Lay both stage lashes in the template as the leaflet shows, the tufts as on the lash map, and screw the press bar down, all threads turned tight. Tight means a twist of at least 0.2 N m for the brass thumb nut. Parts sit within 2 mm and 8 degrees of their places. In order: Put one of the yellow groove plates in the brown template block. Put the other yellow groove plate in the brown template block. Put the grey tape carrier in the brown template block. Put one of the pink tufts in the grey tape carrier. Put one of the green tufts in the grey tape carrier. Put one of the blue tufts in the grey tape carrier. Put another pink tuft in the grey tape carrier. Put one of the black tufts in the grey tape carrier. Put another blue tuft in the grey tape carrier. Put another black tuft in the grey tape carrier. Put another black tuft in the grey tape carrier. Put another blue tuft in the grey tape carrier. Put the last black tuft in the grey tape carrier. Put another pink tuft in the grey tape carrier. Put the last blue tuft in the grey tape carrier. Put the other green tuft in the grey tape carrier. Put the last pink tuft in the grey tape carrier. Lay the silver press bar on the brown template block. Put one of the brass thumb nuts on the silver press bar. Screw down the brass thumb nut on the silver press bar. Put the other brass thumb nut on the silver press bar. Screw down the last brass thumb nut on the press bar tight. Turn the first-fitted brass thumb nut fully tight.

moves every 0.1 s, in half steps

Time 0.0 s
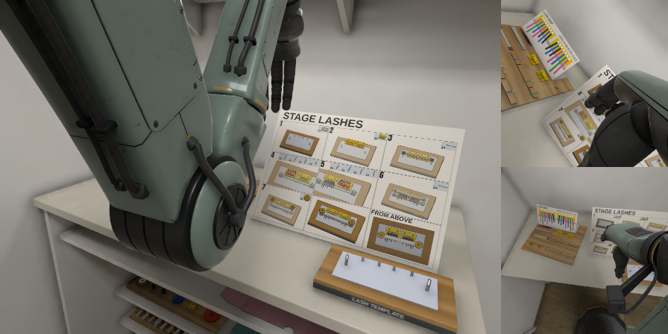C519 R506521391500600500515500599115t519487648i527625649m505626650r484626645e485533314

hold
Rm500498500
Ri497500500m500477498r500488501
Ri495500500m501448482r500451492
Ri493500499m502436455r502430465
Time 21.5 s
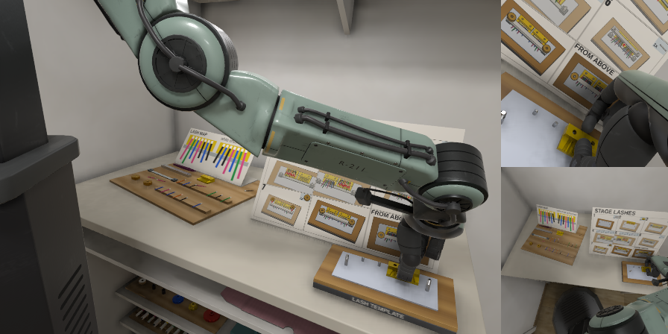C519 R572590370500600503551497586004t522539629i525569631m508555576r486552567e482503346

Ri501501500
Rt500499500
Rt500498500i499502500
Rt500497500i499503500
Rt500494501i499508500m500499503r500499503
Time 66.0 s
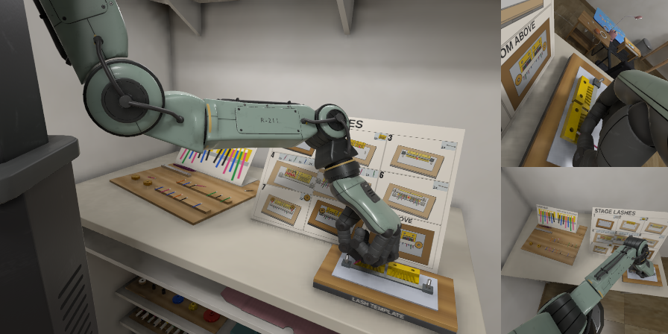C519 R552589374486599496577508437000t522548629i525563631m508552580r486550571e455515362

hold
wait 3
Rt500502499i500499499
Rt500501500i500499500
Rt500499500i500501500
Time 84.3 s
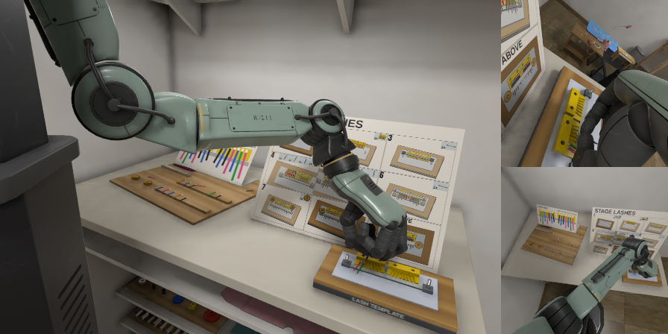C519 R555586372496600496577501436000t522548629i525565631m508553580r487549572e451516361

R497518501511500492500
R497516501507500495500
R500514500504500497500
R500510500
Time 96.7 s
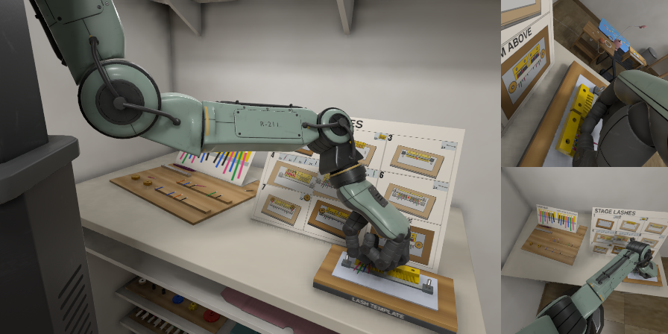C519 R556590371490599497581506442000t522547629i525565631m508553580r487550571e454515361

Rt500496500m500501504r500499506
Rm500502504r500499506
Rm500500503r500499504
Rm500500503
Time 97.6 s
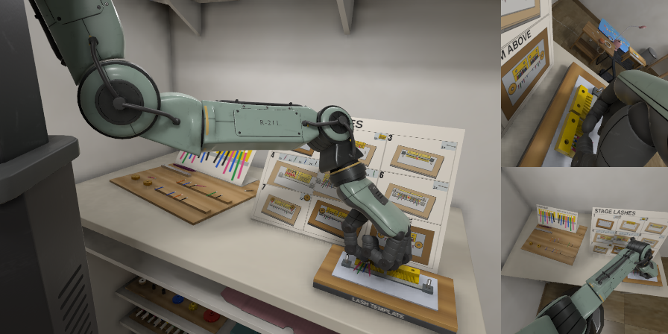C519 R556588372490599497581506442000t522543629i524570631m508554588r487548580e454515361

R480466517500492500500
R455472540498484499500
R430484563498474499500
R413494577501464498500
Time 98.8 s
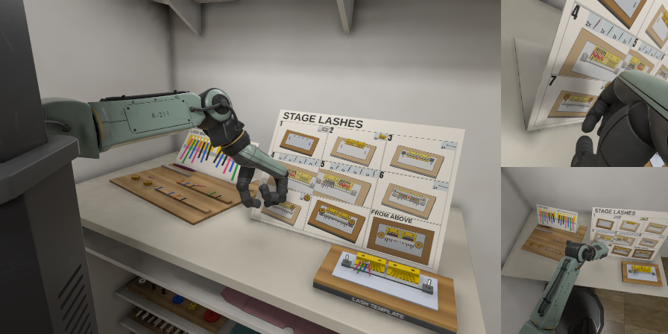C519 R506582417502600493594500533000t522543629i524570631m508553589r487548580e419519345

R418502573504446500500
R417502574504446502500
R432502584504446502500
R457504597504444500500
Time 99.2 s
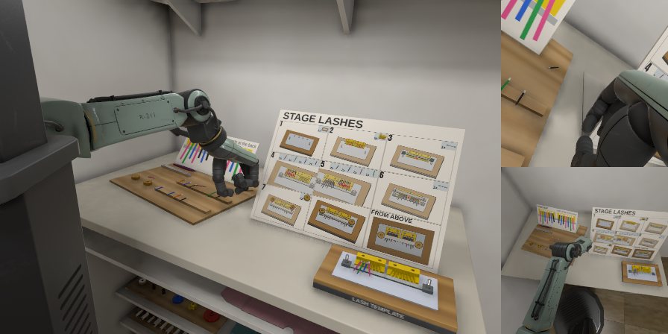C519 R490583434506600495573499568000t522543629i524570631m508553589r487548580e419519342

R494504609506446501500
R530504612505448503500
R550502609504454502500
R553502599504462502500
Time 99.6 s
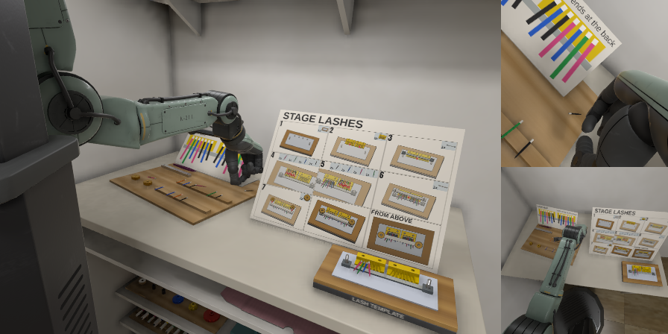C519 R497584459506600499543498590000t522543629i524570631m508553589r487548580e431519359

R544510581504470502500
R533520562504478500500
R522526540504486500500
R510530516503494499500
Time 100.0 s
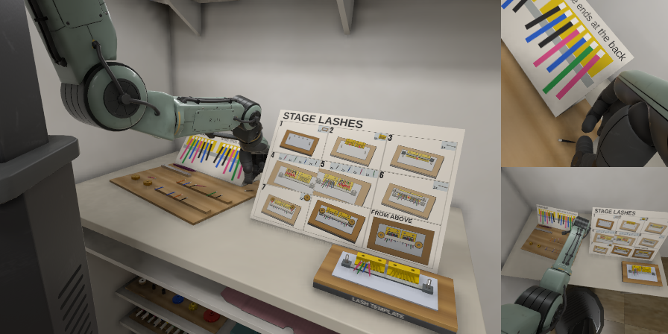C519 R503589471505600501529497596000t522543629i524570631m508553589r487548580e443516373

R503524504
R498512499
hold
hold
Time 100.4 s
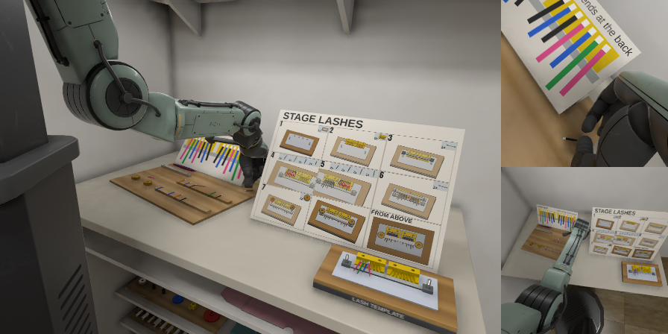C519 R503591471506600502529496596000t522543629i524570631m508553589r487548580e443516373

hold
R493512501502498505500
R486524502503498511500
R490524502503498508500
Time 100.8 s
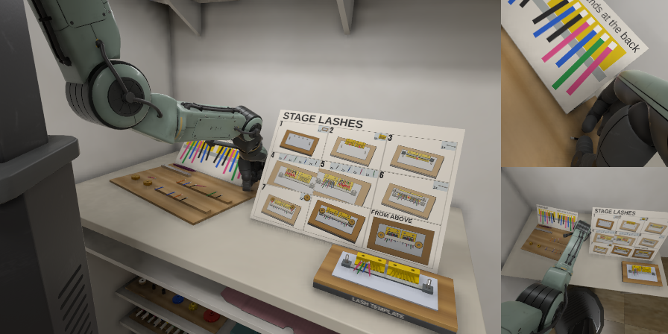C519 R501594471501600503528497596000t522543629i524570631m508553589r487548580e444515374

R496520500
hold
R500502500
hold
hold
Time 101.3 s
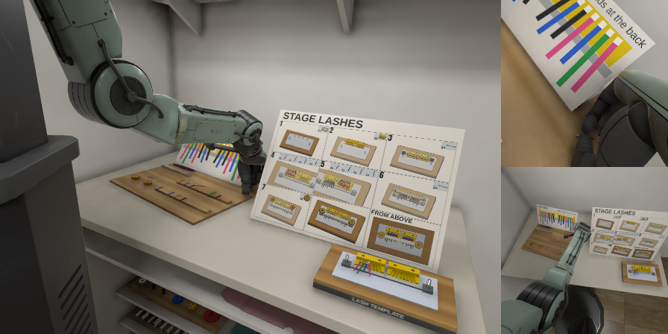C519 R501596471501600504528496596000t522543629i524570631m508553589r487548580e445515375

hold
Rt500503500i500496500
R500500500t501505500i501495500
Ri501495500
Rt500504500i500495500
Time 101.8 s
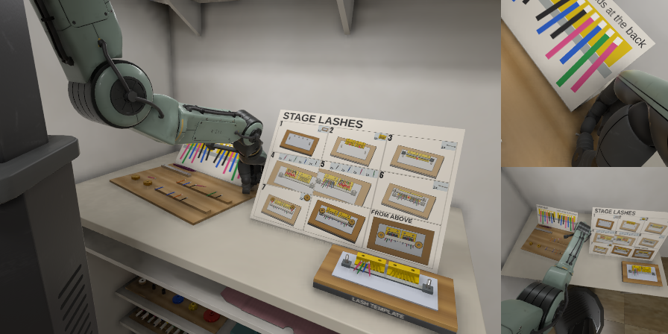C519 R501596471501600504528496596000t523547629i525565631m508553589r487548580e445515375

Rt500499500i500499500
Rt500502498i500497498m500500499r500500498
Ri501497498m500500496r500500496
Rt500503499
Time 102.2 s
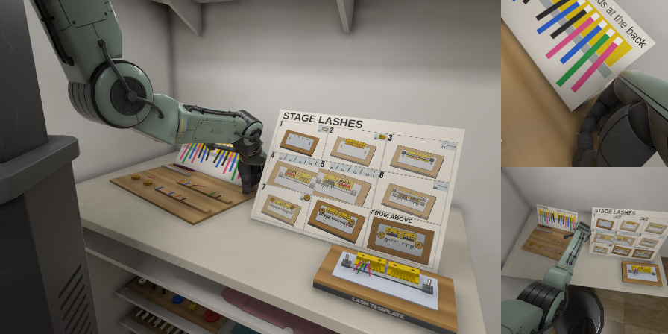C519 R501596471501600503528497596000t522547628i525564630m508553587r487548577e445515375

Rm500500496r500500496
Rm500500496r500500497
Rm500500496r500501497
R500490500m500500497r500501498
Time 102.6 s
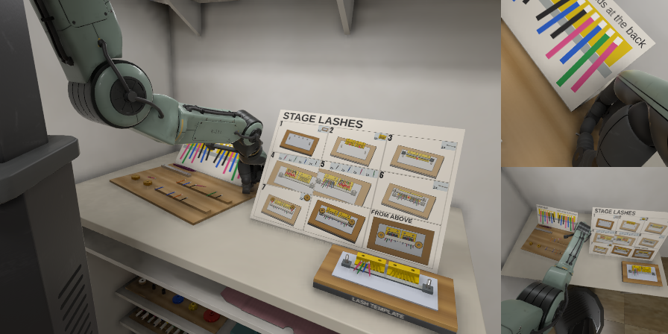C519 R500596471501600503528497596000t522547629i525564631m508553582r487549573e445515375

R500474500500502500500
R493460487500508500500
R481452463498514499500
R467458436498522499500
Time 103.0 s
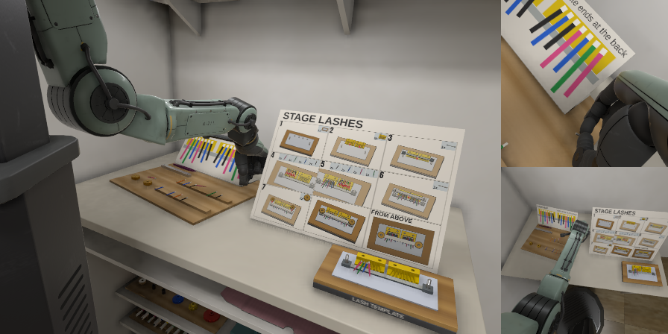C519 R498587465502600503536497593000t522547629i525564631m508553581r487549572e440517369

R457468413498530499500
R451476398496538498500
R451480394495544497500
R469484394494546499500
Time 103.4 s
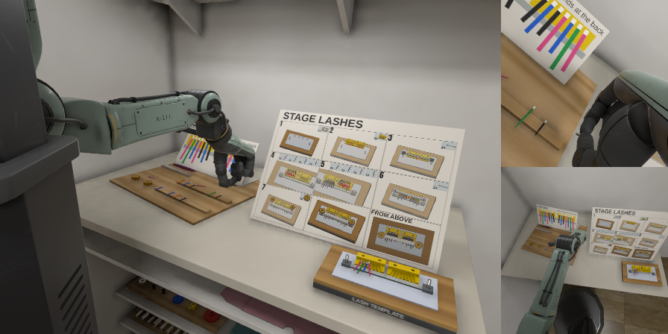C519 R488581443503600500562498579000t522547629i525564631m508553581r487549572e424520348

R501486397494548499500
R535492406494550499500
R562498419494550499500
R577502429493550501500
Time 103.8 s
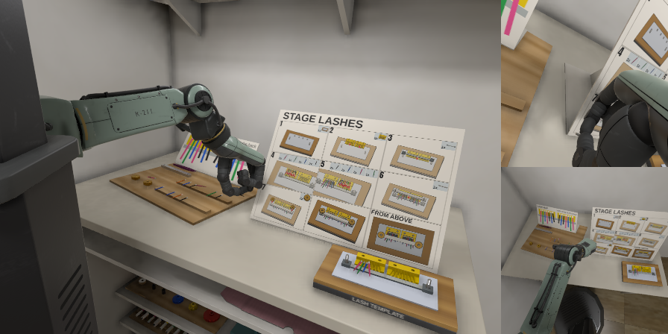C519 R497580423502600496587500550000t522547629i525564631m508553581r487549572e416519340

R579502433493550501500
R578500435491550500500
R578500432491550500500
R580500431494550499500
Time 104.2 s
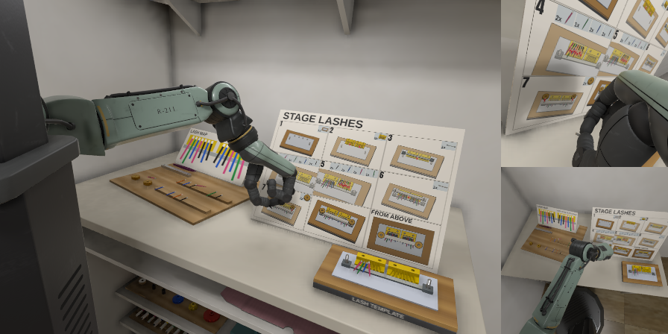C519 R514580408499600492599502514000t522547629i525564631m508553581r487549572e420519346

R583500430494550499500
R587500427493550501500
R587500426495548502500
R588500424495546502500
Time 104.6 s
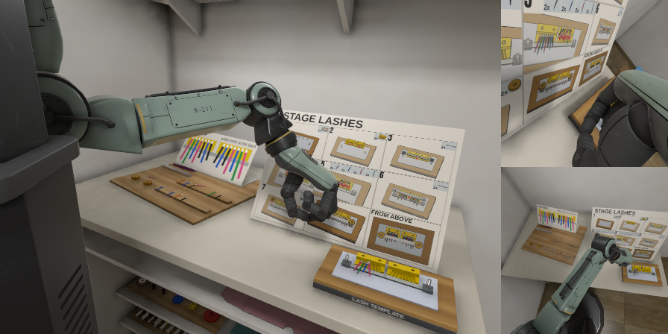C519 R533580392493599491597504477000t522547629i525564631m508553581r487549572e431519354

R589500422494546504500
R586500425495540502500
R579500433496532500500
R568504442496524500500
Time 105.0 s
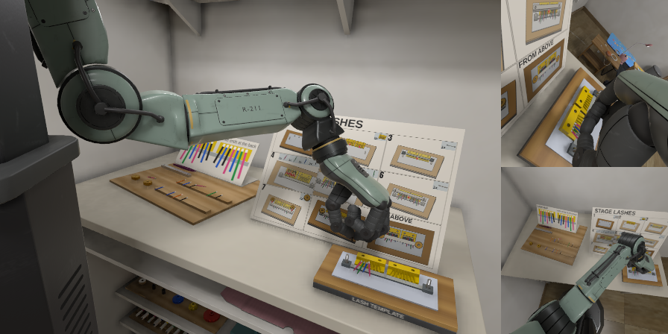C519 R551580376489599491587505451000t522547629i525564631m508553581r487549572e447517360

R553508453497518501500
R535516466497512501500
R517524484498506499500t501503498m500500499r500501499
R505520496
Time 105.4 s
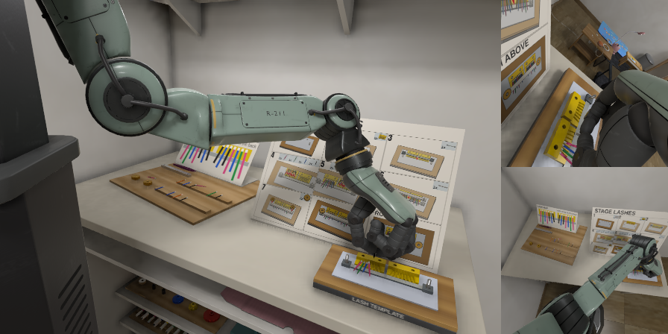C519 R557584370487599491583506444000t522547629i525564631m508553580r487550572e456514362

R501508498
R500502500
hold
hold
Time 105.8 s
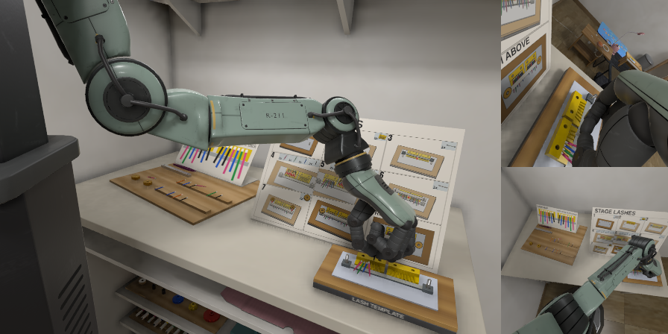C519 R558585370488599491583505444000t522547629i525564631m508553580r487550571e456514362

R500508500
R499516502497500501500
R499516502
R501514503
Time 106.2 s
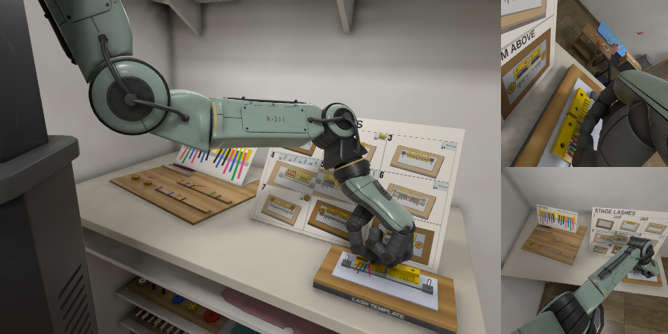C519 R557588371487599490583505444000t523547628i525564631m508553580r487550571e457514362

R502512501
R500510500
hold
hold
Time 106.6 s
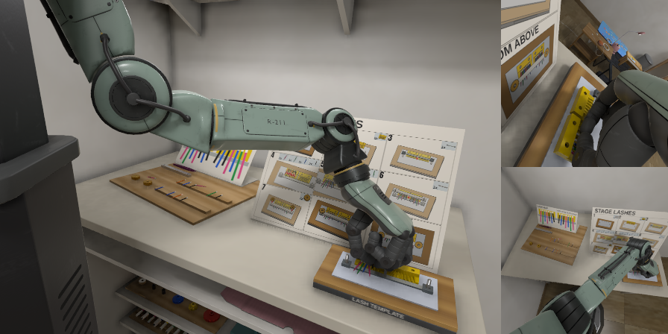C519 R558590371487599490583505444000t523547628i525564631m508553580r487550571e458514362

hold
Rt500502499i500499499
Rt499500500i500499500
Rt500499500i500501500
hold
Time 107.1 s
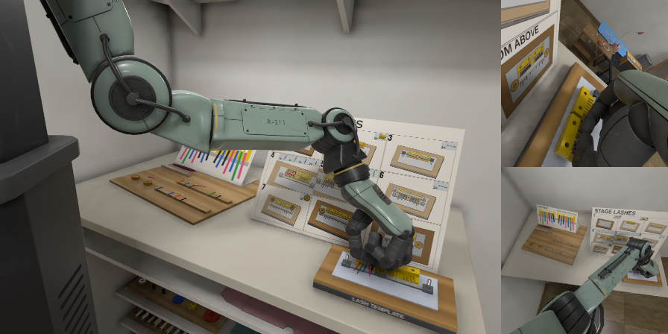C519 R558590371487599490583505444000t522547629i525565631m508553580r487550571e457514362

Rt500495500i499505500m500500504r500499504
Rt500496500i499505500m500500507r500499506
Rm500500507r500499506
Rm500500503r500499504
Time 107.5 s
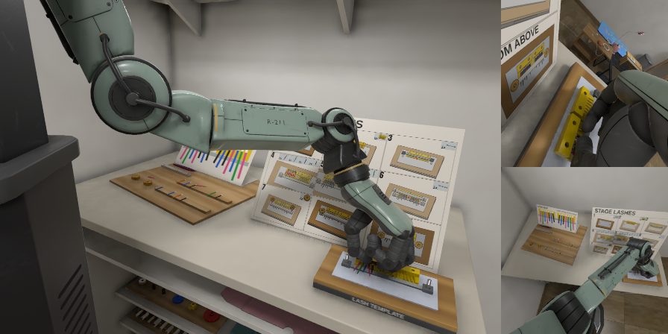C519 R558590371487599490583505444000t522543629i524570631m508553587r487549577e457514362

Rm500500503r500499503
hold
hold
hold
R497492501m500500501
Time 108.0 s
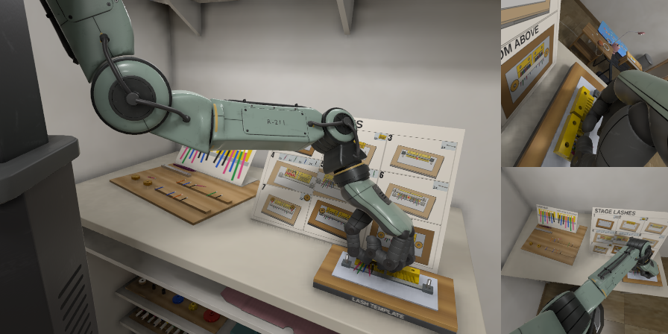C519 R557589371487599490583505444000t522543629i524570631m508552589r487548580e457514362

R490476506
R472472519
R448482541501500498500
R423494557501502498500
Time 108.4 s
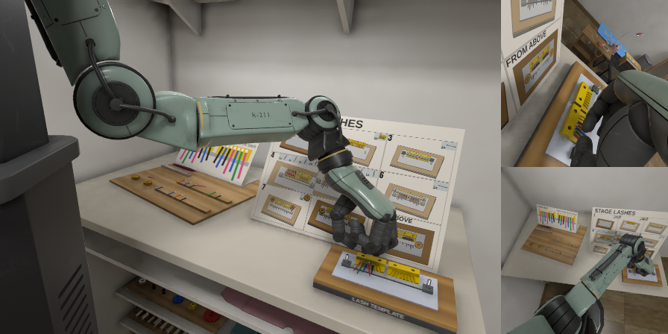C519 R549585377489599490583504444000t522543629i524570631m508552590r487548580e451516362

R407498567501504498500
R401500575503506499500
R400502577503506499500
R399502574503506499500
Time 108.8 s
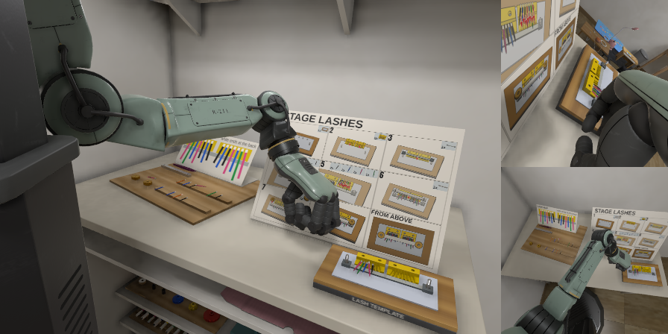C519 R527584394491599492580502441000t522543629i524570631m508552590r487548580e439518361

R399502574503506499500
R398502576503506499500
R398502576503508499500
R400502577504508497500
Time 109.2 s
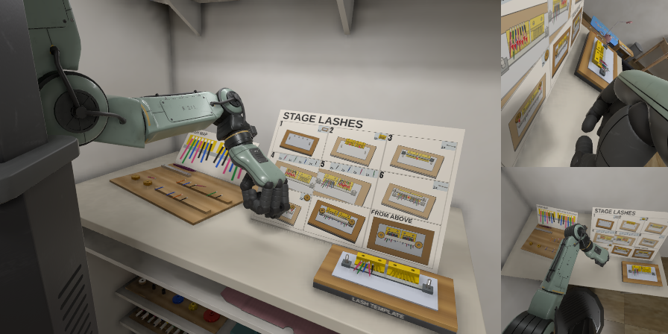C519 R505585410494600494577500436000t522543629i524570631m508552590r487548580e433519360

R400502577504506497500
R398500576503506499500
R398500576503508499500
R400502577503508499500
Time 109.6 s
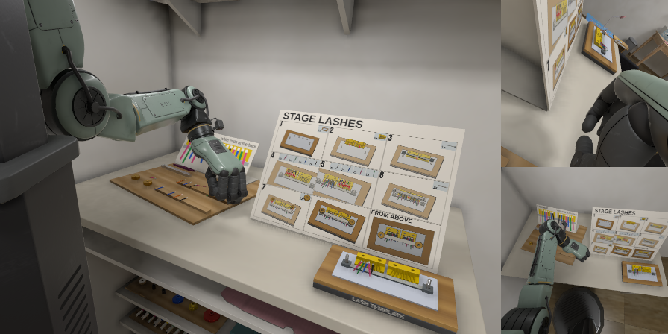C519 R483585427498600495574498432000t522543629i524570631m508552590r487548580e431519365

R400502577503508499500
R398500576503506499500
R398500576503504499500
R398500576507504499500
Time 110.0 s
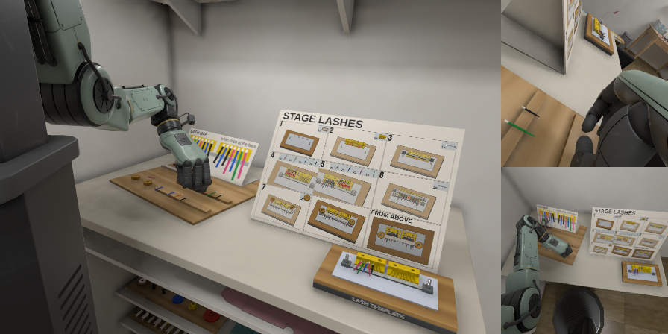C519 R460585444501600498571497429000t522543629i524570631m508552590r487548580e429516378

R400500577509504500500
R405500572506502501500
R412500567502504501500
R423502557497506501500
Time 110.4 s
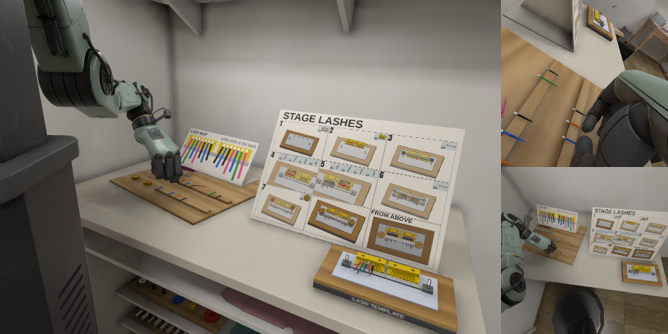C519 R440585459503600501569498427000t522543629i524570631m508552590r487548580e422511393

R439506550495506502500
R457512536495504502500
R477518519
R490518506
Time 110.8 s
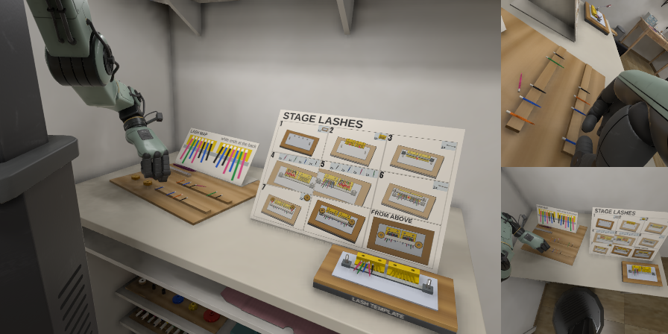C519 R432589466503600497567496426000t522543629i524570631m508552590r487548580e418503407

R497510501
hold
hold
R506512505500502500500
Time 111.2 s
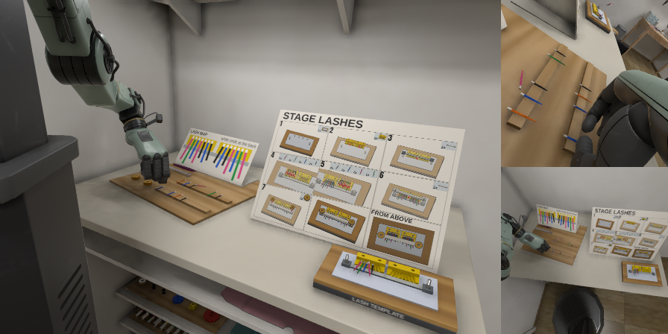C519 R432590466503600498567496426000t522543629i524570631m508552590r487548580e418502408

R511524510
R507524508
R503518504
R500508500502500501500
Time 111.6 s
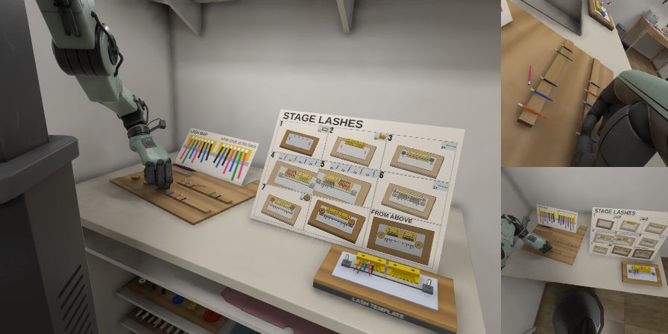C519 R433594467503600497566496425000t522543629i524570631m508552590r487548580e418498413

R499502497
hold
hold
Rt500502500i500498500
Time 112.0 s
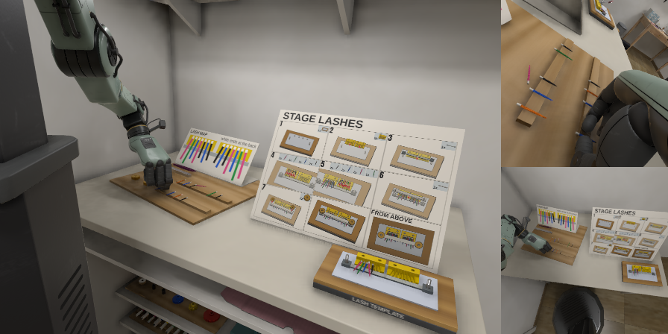C519 R433594467502600498566497425000t522543629i524570631m508552590r487548580e418499413

Rt500505500i500495500
R500502500
Rt500504500i501495500
Rt500504500
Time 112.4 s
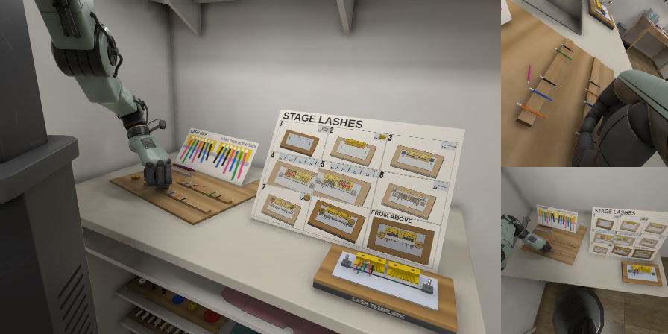C519 R433594467502600498566497425000t522548629i525565631m508552590r487548580e418499413

Rt500500499i500499500
Rt500502498i500498498m500500497r500500498
Rm500499496r500500496
Ri500497499
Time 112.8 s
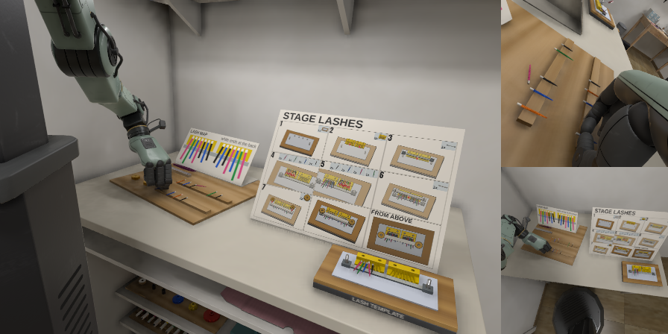C519 R433595467502600498566497425000t522547628i525565630m508552587r487548577e418499413

Rm500500496r500500496
Rm500500496r500500497
R500498500m500500496r500501497
R502484501
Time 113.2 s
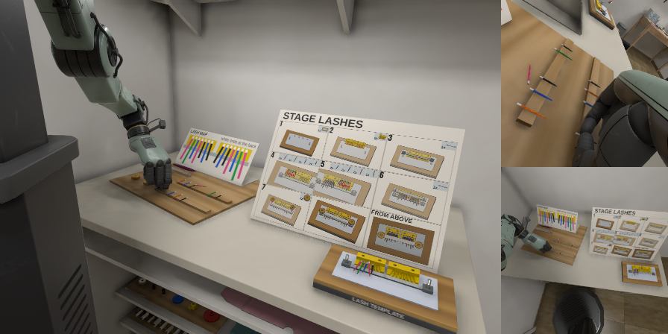C519 R433594467502600498566497425000t522547628i525564631m508552582r487549573e418499413

R505468498m500501498r500501498
R522464484500498500500
R540468466
R557476455499496502500
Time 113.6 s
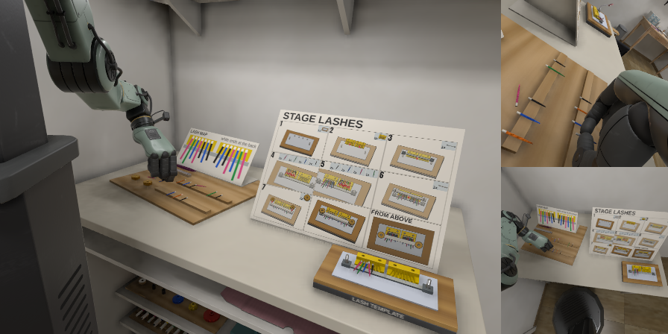C519 R439586462502600498567497426000t522547628i525564631m508553580r487550571e421506403

R568486445501494503500
R578494439502494501500
R587494432499494502500
R591492427496494503500
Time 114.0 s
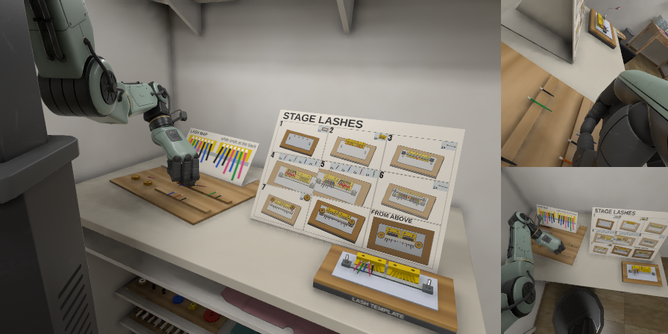C519 R457584449499600498571500429000t522547628i525564631m508553580r487550571e427514385

R594492427497494501500
R595492425497492501500
R595492425497492501500
R594494427497492501500
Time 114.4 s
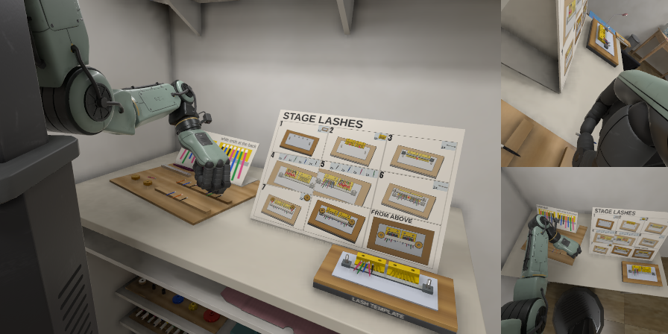C519 R478582432496600497575501434000t522547628i525564631m508553580r487550571e431518370

R595496428497490501500
R595496428497490501500
R594498427497492501500
R594500427497492501500
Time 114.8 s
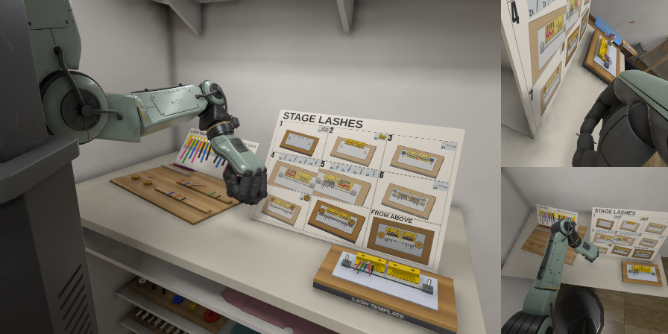C519 R499582416493600495579503439000t522547628i525564631m508553580r487550571e431519361

R594500427497490501500
R595500428497490501500
R595500428497490501500
R594500427497492501500
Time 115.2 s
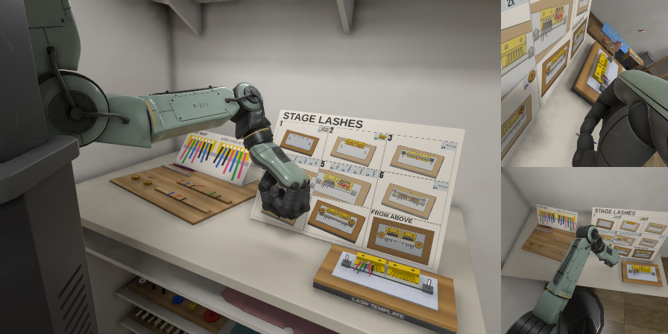C519 R520582400490599493584505445000t522547628i525564631m508553580r487550571e434519359

R595500428498492499500
R595500428498492499500
R594500427496492500500
R590498429496494498500
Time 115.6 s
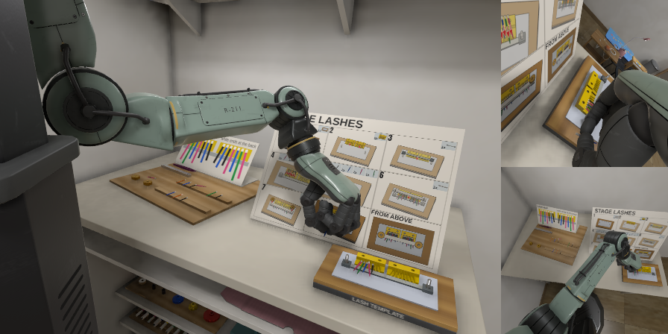C519 R541582383488599491586506450000t522547628i525564631m508553580r487550571e442518360

R582500436498496499500
R573500445498496499500
R561502455498496499500
R545506465
